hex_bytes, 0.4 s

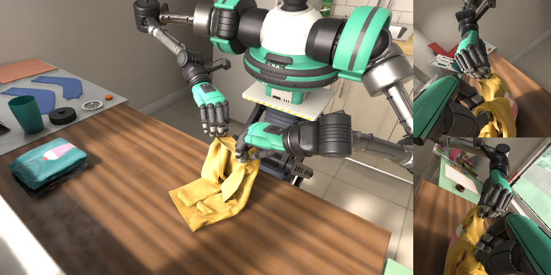R 38 405 607, 14 94 -31, 40 -34 -85, 0, tips 17 47 121, 18 60 126, 4 54 124, -12 51 122, -28 53 109. L 109 404 497, -25 94 24, 68 35 -65, 0, tips 17 -46 121, 19 -61 126, 3 -58 125, -13 -53 122, -28 -55 109. Base. Camera 563, 0 58 82, 100 0 0

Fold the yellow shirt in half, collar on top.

5F380187F800800800FFF8008008008008008008008008008008008008008008005F57AB8A580580F81EFFF800800800800800800800800800800800800800800800800800800
